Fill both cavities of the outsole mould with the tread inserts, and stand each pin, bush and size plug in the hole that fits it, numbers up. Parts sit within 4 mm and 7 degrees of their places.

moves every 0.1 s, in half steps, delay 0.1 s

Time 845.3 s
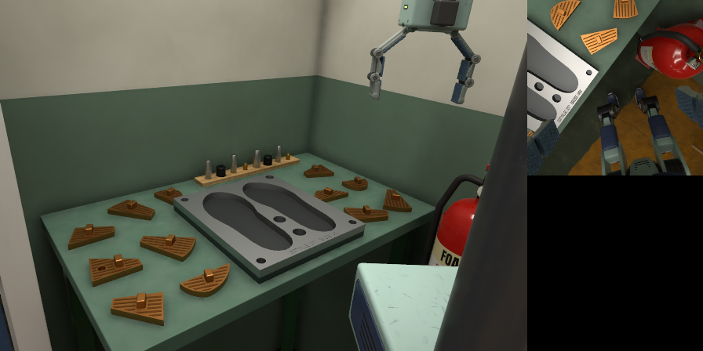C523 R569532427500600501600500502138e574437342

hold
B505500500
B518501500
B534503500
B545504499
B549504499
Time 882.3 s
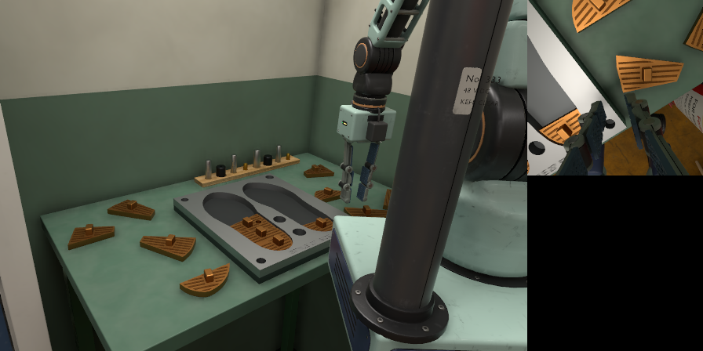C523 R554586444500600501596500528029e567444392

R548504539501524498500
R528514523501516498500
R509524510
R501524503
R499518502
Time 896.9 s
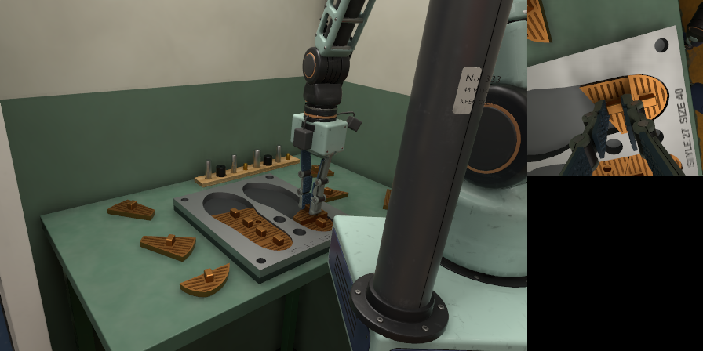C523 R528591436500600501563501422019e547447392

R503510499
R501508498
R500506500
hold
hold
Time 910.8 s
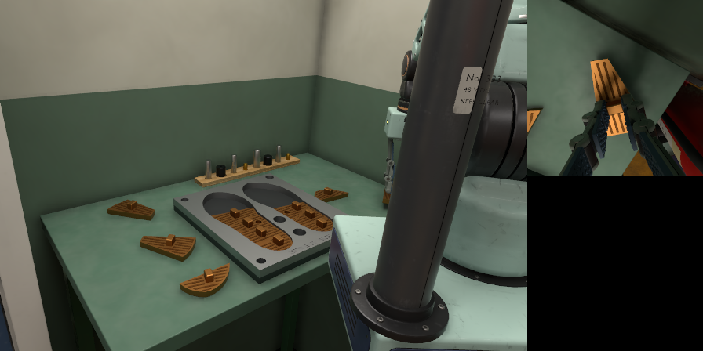C523 R583590470499600500599501489020e579456410

R386470469500422500500
R374490465498414499500
R371496464498410499500
R370500466499410502500
R372500466499410502500
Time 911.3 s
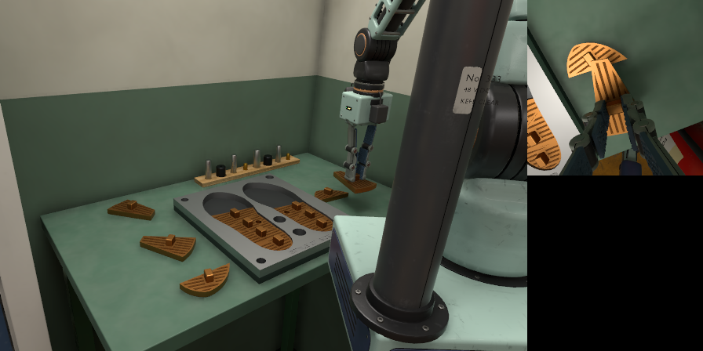C523 R553582462501600501582499557020e571450402

R373500464499410502500
R369498463499410502500
R370498466499412502500
R372500466499412502500e467524526
R372500466499412502500e466528530
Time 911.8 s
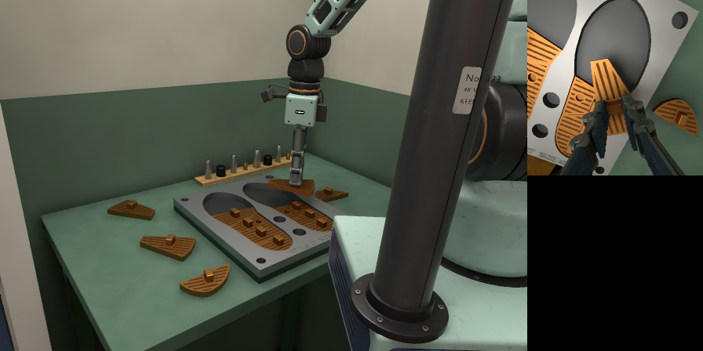C523 R518582452500600500511500599020e561452405

R377500468499416502500
R391500471501426503500
R421504478501444503500
R454514486501466503500
R481524495499486502500
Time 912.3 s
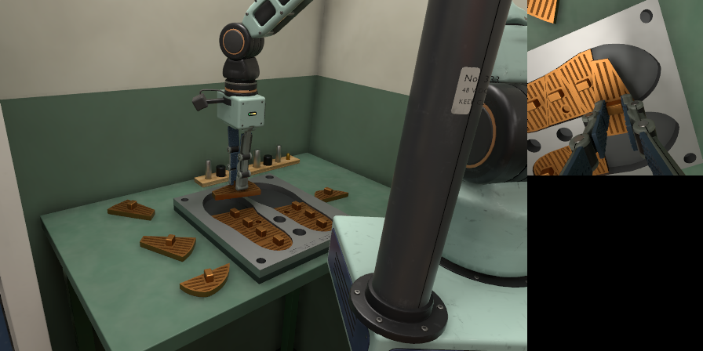C523 R488583444500600500442500582020e551460412

R496524501
R500516500
hold
R500500500
R500500500
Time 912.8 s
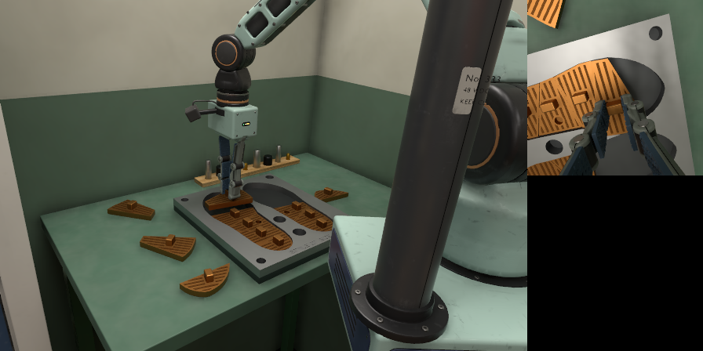C523 R485588443499600500437499578020e549463415

hold
hold
R502502501501500498500
R501506503501498498500
R499510502
R500510500
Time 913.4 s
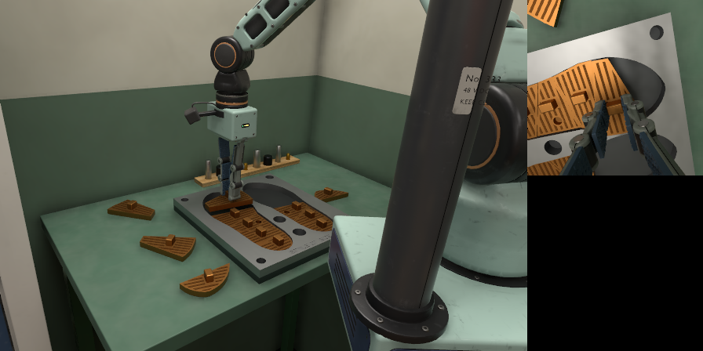C523 R485589443500600500437500577020e548463415

R500510500
R500510500
R500510500
R501510498
R501510498
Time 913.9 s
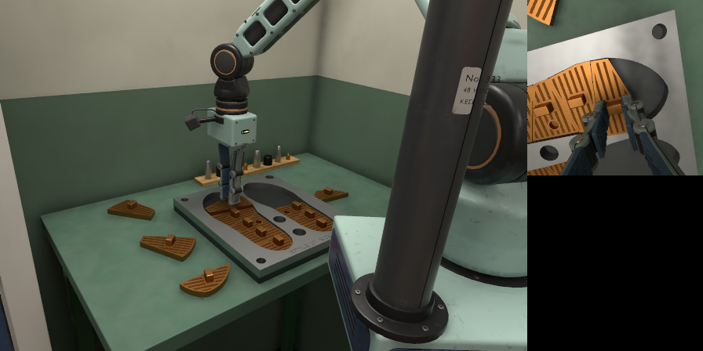C523 R485592443500600500437500578020e547465416

R501508498
R500506500
hold
R500500500
hold
hold
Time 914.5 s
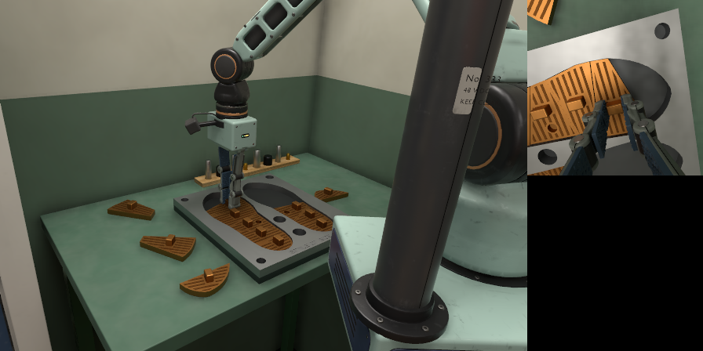C523 R485594443500600500437500577020e546466417

R500502500500500500510
R500502500500500500508
hold
hold
R500496500
R500484500
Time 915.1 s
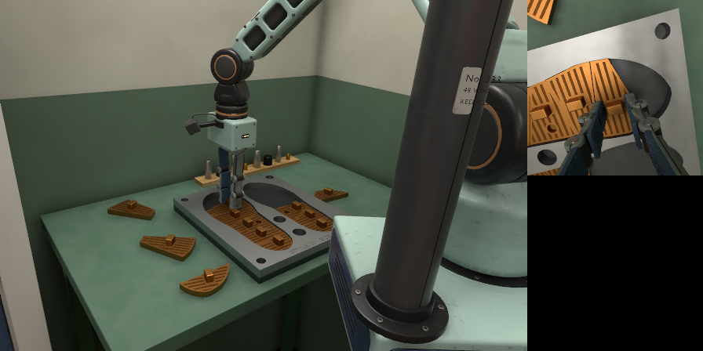C523 R485594443500600500437500577028e546466417

R498472499
R492462499500498500500
R477462500500494500500
R449478499500486500500
R420494497500478500500
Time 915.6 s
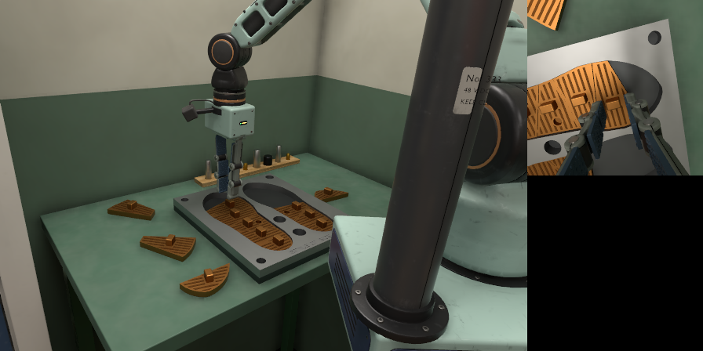C523 R483586443500600501435499576028e547463414

R401500496500472500500
R393500497500470500500
R391500496500470500500
R391502496500470500500
R391500496501470503500
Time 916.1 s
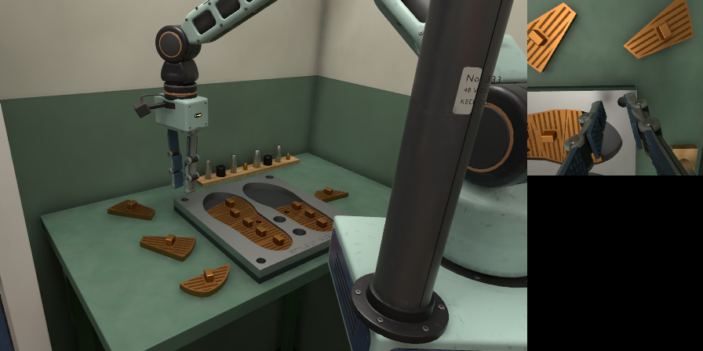C523 R457585442500600500418501558028e531475418

R399500497501472503500
R418502498501478503500
R443510498501484503500
R470518500
R489526500
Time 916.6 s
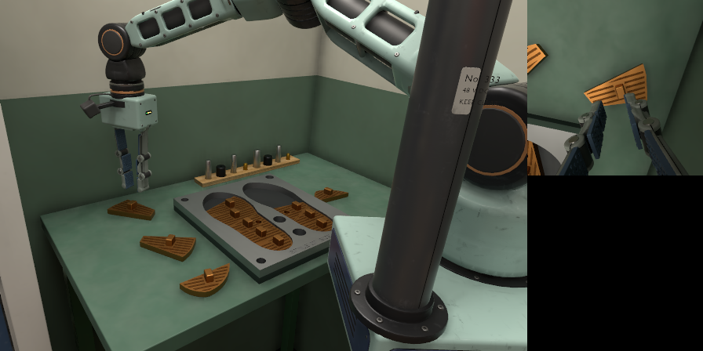C523 R434586441500600499407500538028e514491415

R497522501
R500514500
R500506500
hold
hold
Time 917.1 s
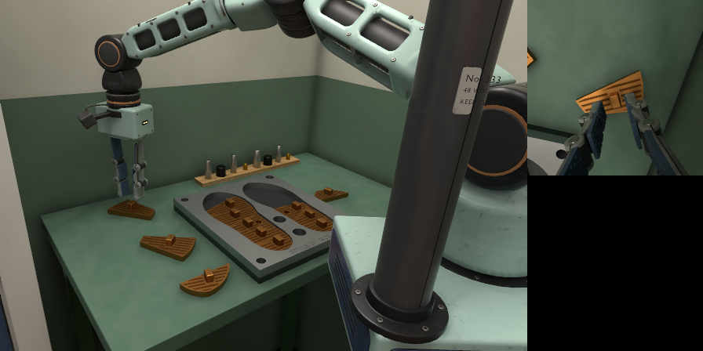C523 R432591441499600500407499537028e512494416

R500508500500498500500
R500516500
R500524500
R500526500
R500520500
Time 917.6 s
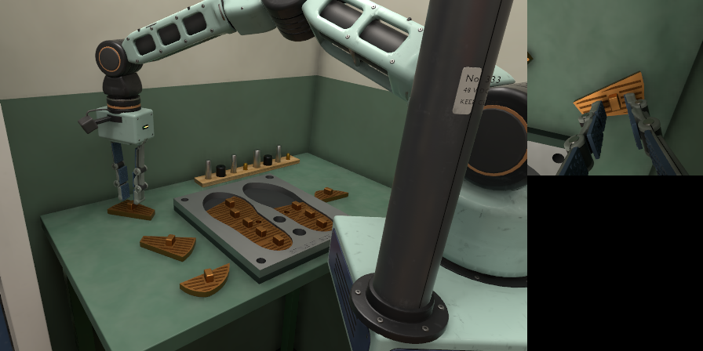C523 R432594441499600500407499536028e512495416

R500512500
R500506500
hold
hold
R500500500500500500472
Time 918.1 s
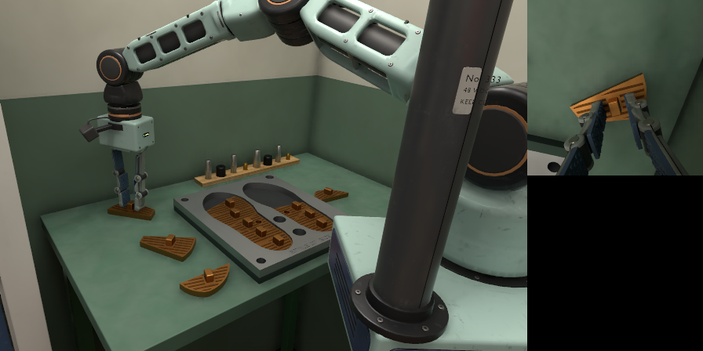C523 R432597441499600500407499536028e511497416

R500502500
hold
hold
hold
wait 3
R500486500
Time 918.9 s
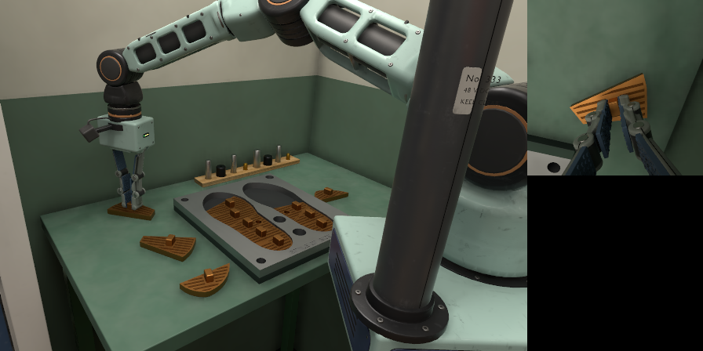C523 R432597441499600500407499536013e511497416

R506470500500506500500
R528442504500522500500e534454506
R557424508500540500500
R586438514500560500500
R609468516498578499500
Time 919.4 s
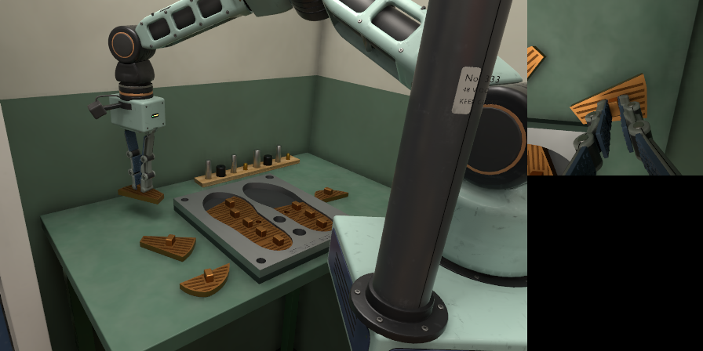C523 R440585442498600501417498555013e518487417

R622490517496588499500
R627496519499590497500
R627498519499592497500
R624500517499592497500
R625500518499590497500
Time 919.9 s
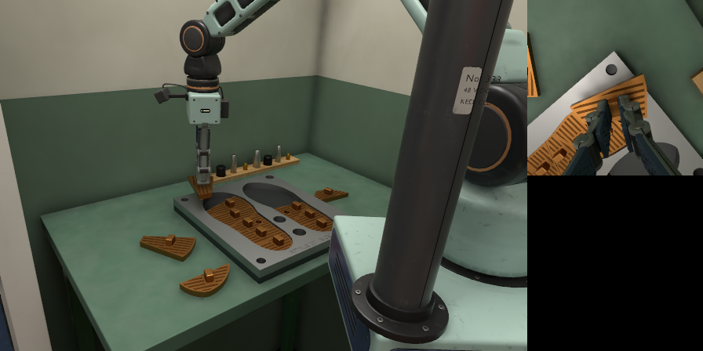C523 R473583447499600501484499599013e538466414

R625498518498590499500
R624498517498590499500
R620500516499588497500
R602500513501574498500
R578502509501556498500
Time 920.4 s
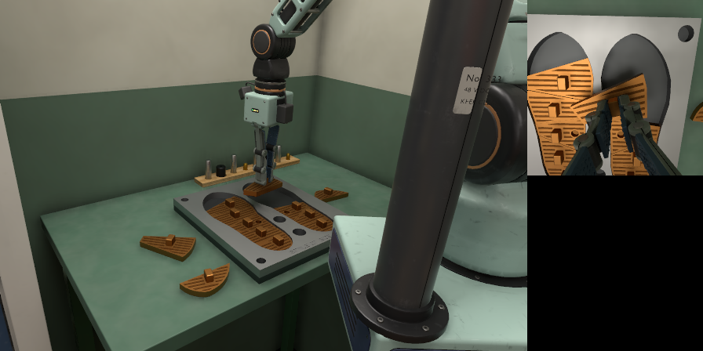C523 R506583452499600500563500578013e551455406

R545514506499532497500
R518526504499514497500
R506526502
R500516500
R500506500
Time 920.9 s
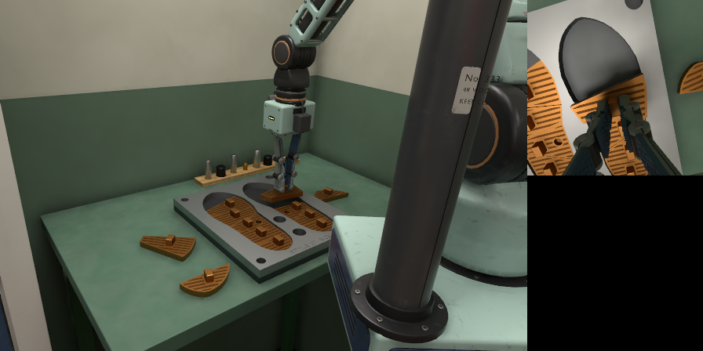C523 R515588453500600500578500563013e553454406

R500502500
hold
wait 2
R501502498
R501506498501500503500
R501510498
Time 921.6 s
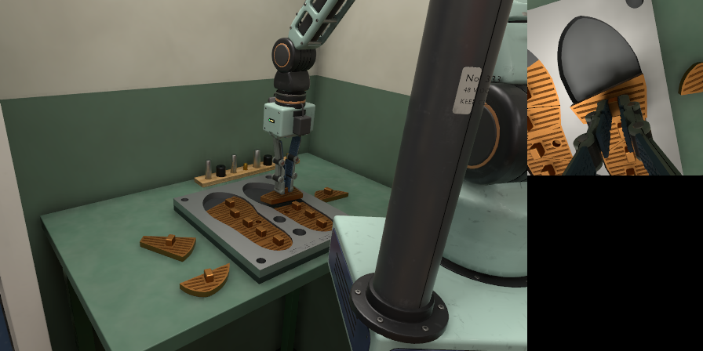C523 R515589453500600501578500563013e553455406

R501510498
R500510500
R500510500
R500510500
R501510498
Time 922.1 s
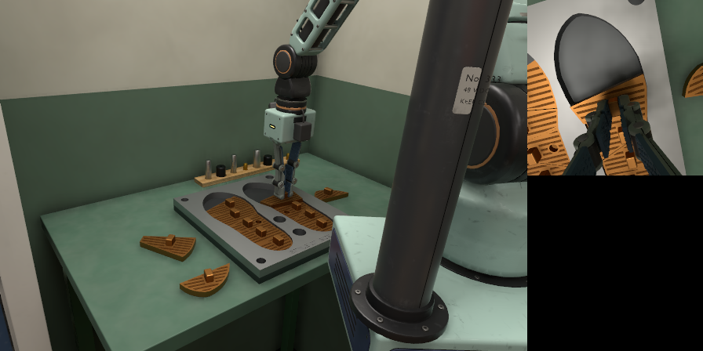C523 R515592453499600501578500563013e553456408

R501510498
R501508498
R500504500
hold
hold
R500502500500500500510
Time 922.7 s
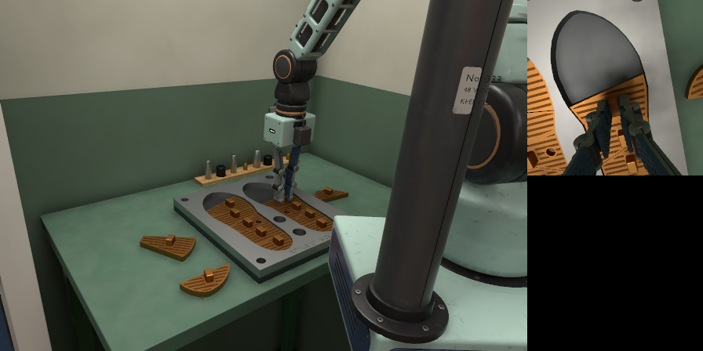C523 R515594453499600501578500563013e552457409

R500502500500500500507
hold
hold
R500494500
R500482500
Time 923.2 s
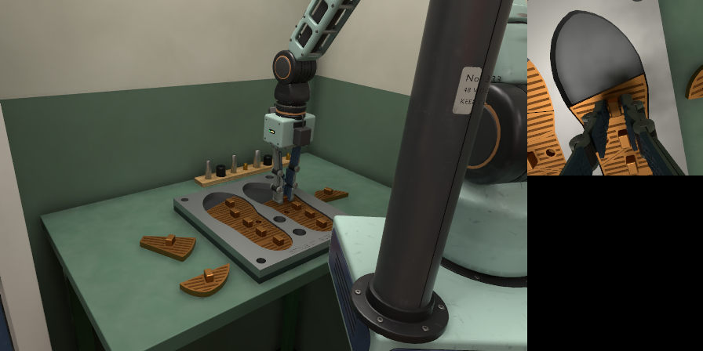C523 R515594453499600501578500563020e552457409

R499470496500504500500
R494460487500510500500
R484464467500524500516
R469480438500548500500
R457494412498568499500
